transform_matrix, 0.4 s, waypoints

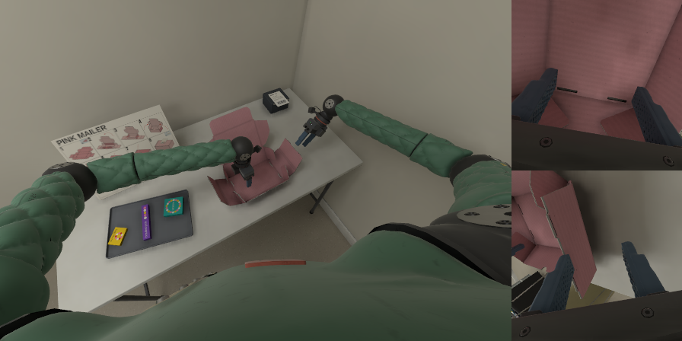R 685 -373 121, -18 58 -80, 23 -76 -61, 52. L 596 -76 74, 0 0 -100, -96 -29 0, 80. Base. Camera 132 -23 880, 51 -12 -85, -23 -97 0
right matrix: 0.956 0.232 -0.179 0.685 0.293 -0.761 0.578 -0.373 -0.002 -0.605 -0.796 0.121; gripper: 0.052
left matrix: 0.290 -0.957 0.002 0.596 -0.957 -0.290 0.002 -0.076 -0.001 -0.003 -1.000 0.074; gripper: 0.080
base: 0.000 0.000 0.000

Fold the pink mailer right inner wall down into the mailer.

right matrix: 0.956 0.207 -0.206 0.681 0.293 -0.678 0.674 -0.362 0.000 -0.705 -0.709 0.074
left matrix: 0.289 -0.957 -0.001 0.582 -0.957 -0.289 0.004 -0.017 -0.004 0.000 -1.000 0.115
